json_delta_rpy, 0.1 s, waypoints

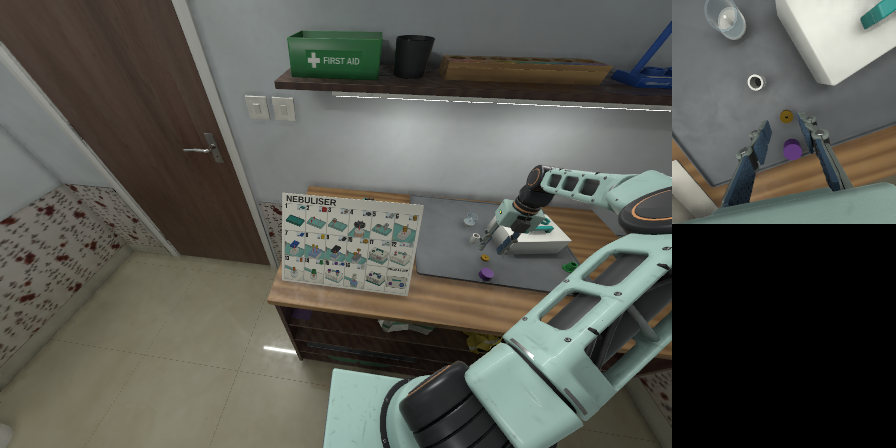R 551 -327 77, 1 0 -100, -17 -98 -1, 47. Base. Camera 0 146 690, 69 9 -72, 13 -99 0

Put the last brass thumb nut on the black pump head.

{"arm": {"position": {"x": -0.6, "y": -0.4, "z": -0.4}, "rotation": {"roll": 0.2, "pitch": -0.1, "yaw": 0.0}}, "base": {"forward": 0.1, "left": -1.0, "turn_left": 0.0}}
